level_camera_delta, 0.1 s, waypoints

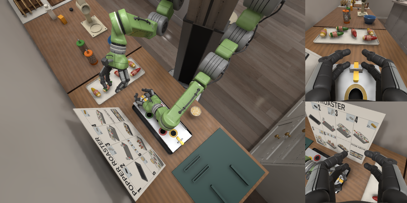R -189 558 298, -26 74 -62, -92 0 38, 40, tips 18 -27 146, 18 28 147, -18 28 147, -18 -28 146. L -85 733 337, -55 45 70, 78 -2 62, 26, tips 18 21 147, 18 -21 146, -18 -23 146, -18 21 146. Base. Camera 1674, -3 93 37, 100 3 0

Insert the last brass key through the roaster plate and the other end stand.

R500500500499499500501t500500500i500500500m500500500r500500500 L500500500500500500499t500500500i500500500m500498500r500500500 B500500500
